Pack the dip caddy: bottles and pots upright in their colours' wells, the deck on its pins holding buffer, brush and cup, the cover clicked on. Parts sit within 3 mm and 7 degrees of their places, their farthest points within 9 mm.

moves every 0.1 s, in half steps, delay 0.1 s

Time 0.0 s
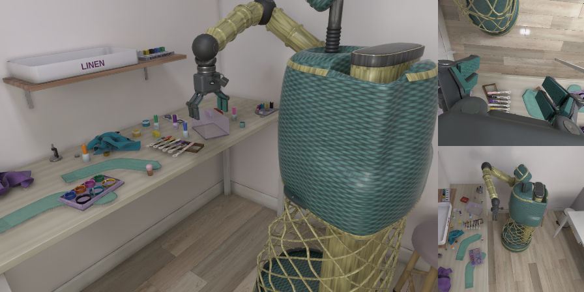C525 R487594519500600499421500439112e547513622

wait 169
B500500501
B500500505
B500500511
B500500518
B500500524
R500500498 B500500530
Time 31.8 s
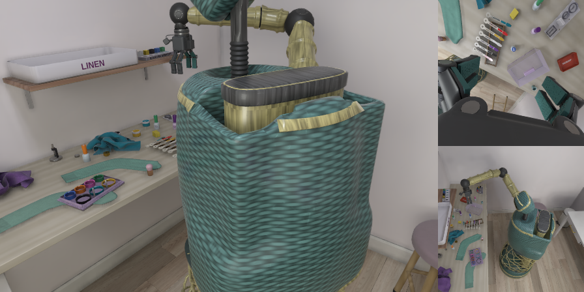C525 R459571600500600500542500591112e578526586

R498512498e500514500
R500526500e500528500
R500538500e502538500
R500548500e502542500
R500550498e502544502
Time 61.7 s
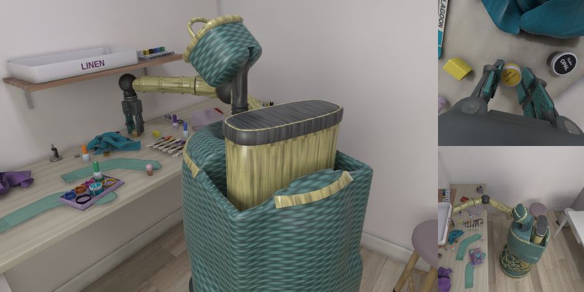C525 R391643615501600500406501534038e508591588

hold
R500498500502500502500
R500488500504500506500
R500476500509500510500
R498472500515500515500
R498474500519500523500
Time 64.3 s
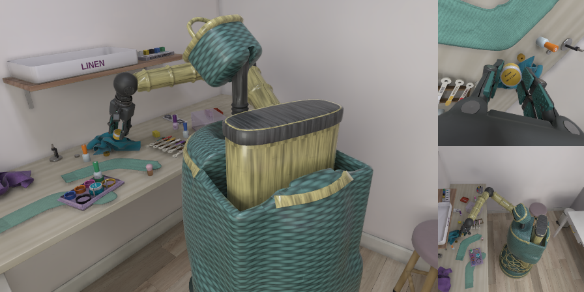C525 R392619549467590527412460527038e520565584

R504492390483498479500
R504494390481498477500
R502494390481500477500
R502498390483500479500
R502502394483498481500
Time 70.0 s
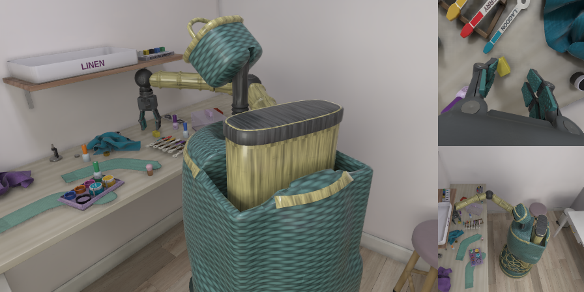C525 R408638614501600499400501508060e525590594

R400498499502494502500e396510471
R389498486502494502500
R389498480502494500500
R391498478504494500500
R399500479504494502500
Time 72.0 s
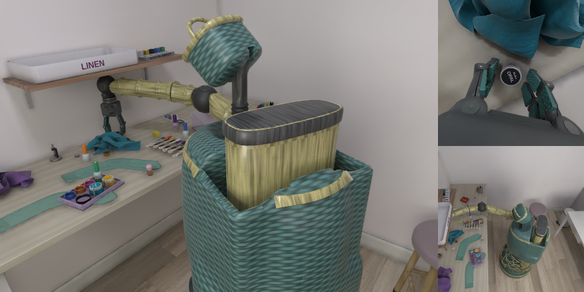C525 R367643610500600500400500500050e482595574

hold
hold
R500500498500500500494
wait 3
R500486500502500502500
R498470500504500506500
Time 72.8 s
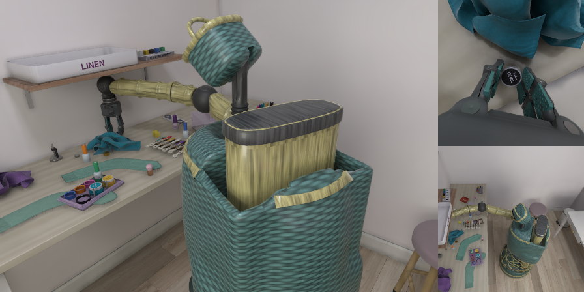C525 R367643610500600500400500500038e482596575

R500466500511500513500
R500474502515500519500
R498480504519500523500
R498484502521500527500
R498484500522500529500
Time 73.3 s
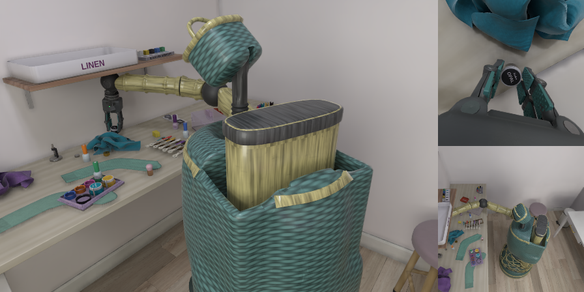C525 R367636611484598514401484499038e492590580

R500480502521500527500
R500478498521500527500
R500480492519500525500
R507480480515502521500
R512480463509504516500
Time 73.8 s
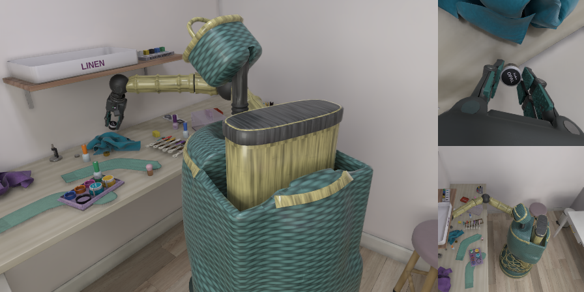C525 R367631610461586533408461494038e508586587

R519480439501508510500e528486507
R526482421496510506500e524482503
R527478408494512504500e518478499
R525470403492512504500e512470493
R519468401492512504500e501464488
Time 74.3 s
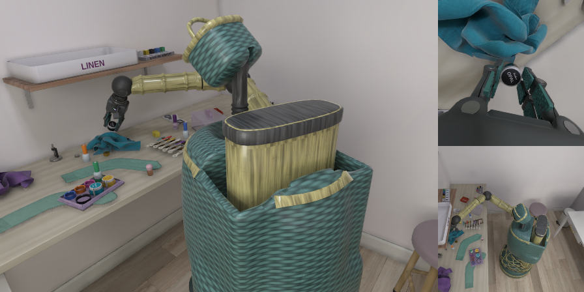C525 R374624587456582537412452503038e517579588

R513470401492514504500e491470486
R509476399492514504500
R505484396490512503500
R504490394488512501500
R505490396488514499500
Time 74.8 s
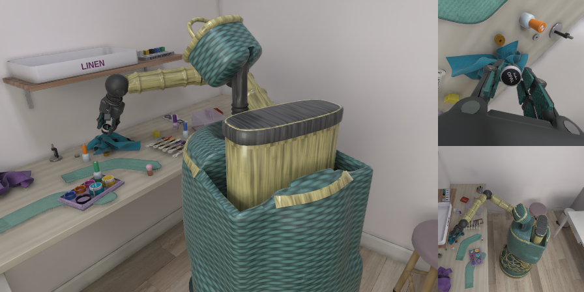C525 R376618562457583536415449516038e514573585

R505492396484514495500e457484474
R504494394482514491500e450490473
R504496394481514487500
R504494394479514487500
R504494394479514487500
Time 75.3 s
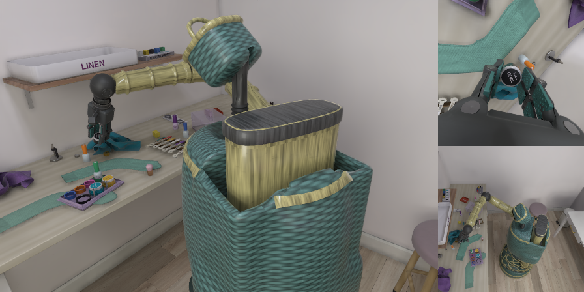C525 R378616533468591528416459535038e503567577

R506496394481514487500
R506500394481514487500e444496463
R504502394481516485500e444502463
R505508398483516485500e444504461
R505514396483516487500
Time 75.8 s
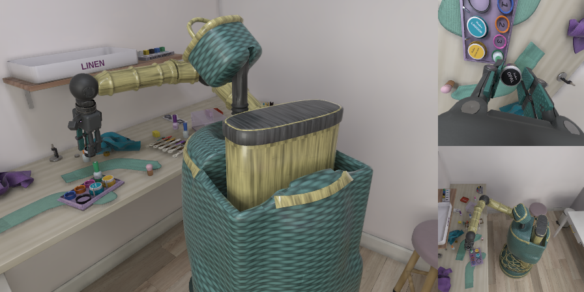C525 R380617501484598514419479554038e485565565

R505522398483514487500
R505532402485514485500
R505540410487514487500
R506544422487512489500
R503540446491508490500
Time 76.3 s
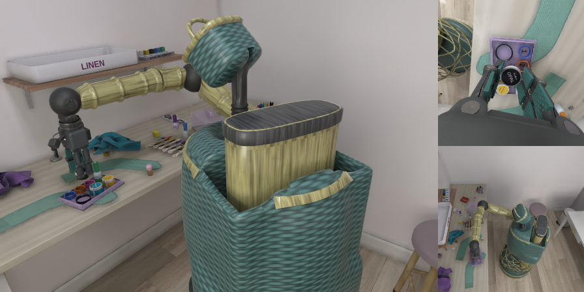C525 R381624477497600503425495566038e474568556

R500532470496504494500
R501516486
R502502496498500500500
hold
hold
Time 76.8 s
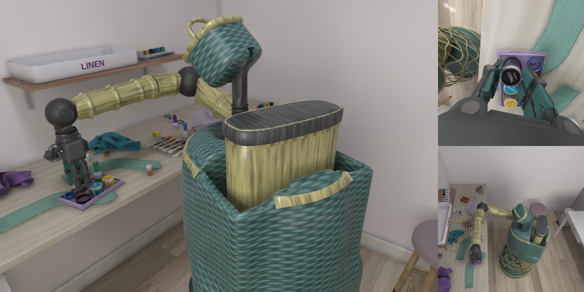C525 R382630471501600500427501568038e469571553

R498516500
R498530502
R498538502
R500536500
R500528498
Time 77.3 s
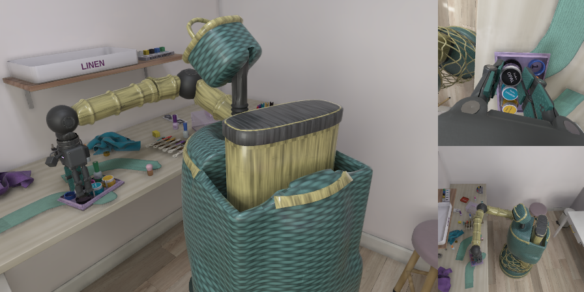C525 R381636471501600500427501568038e468574554

R500518500
R500514500
R502514500
R500508500
hold
hold
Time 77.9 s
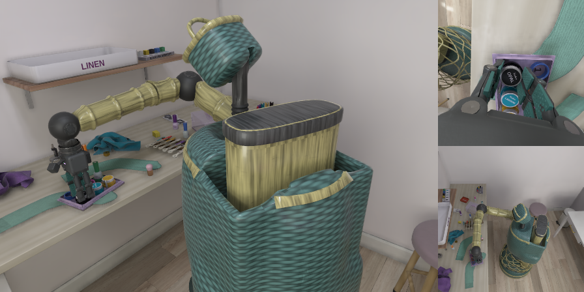C525 R381640471500600500427501568038e467576555

R502504500500500500510
R502502500500500500508
hold
hold
R500498500
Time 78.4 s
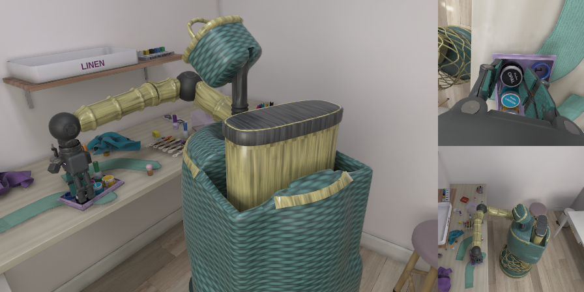C525 R381641471500600500427501568047e467576555

hold
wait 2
R498480502500502500500
R496458508498502502493
R493446522496506504500e519490515
R486446539492510506500
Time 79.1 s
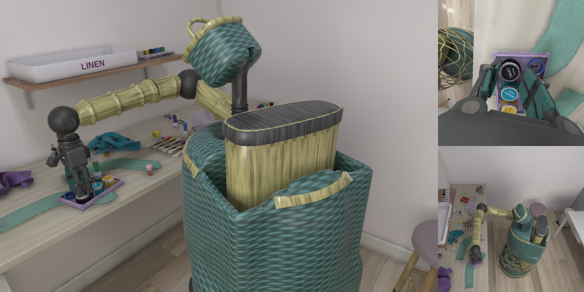C525 R381635472499600499428500569042e468574555

R477454561489516513500
R470464578487522517500
R469470588485524517500
R467476590485524519500
R467480592487524521500
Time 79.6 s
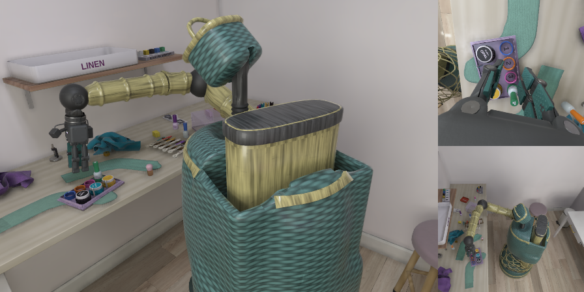C525 R373624492485598488441501581039e479575565

R467482592489524521500
R465486590489526521500
R465490590491526522500
R467490592491524522500e542530536
R467492592491524522500e540532534
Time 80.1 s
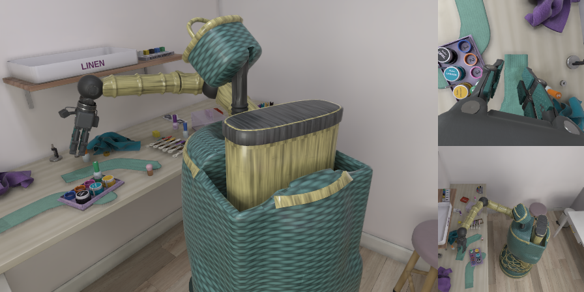C525 R364620517463592484462501593039e492581577

R465498592493526524500e538528530
R467500588495524524500
R470504584497522522500
R472508578497520520500
R479508557499516516500
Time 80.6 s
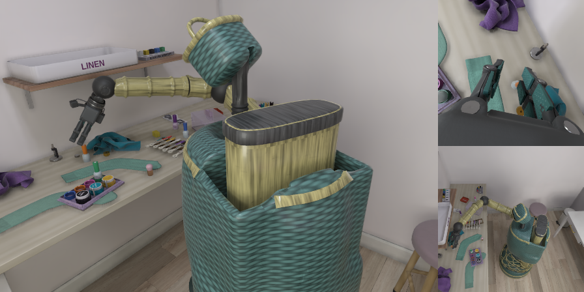C525 R355620542442581490484501599040e501589584

R486506535501512512500
R493502516
hold
hold
R500500498
R500502498
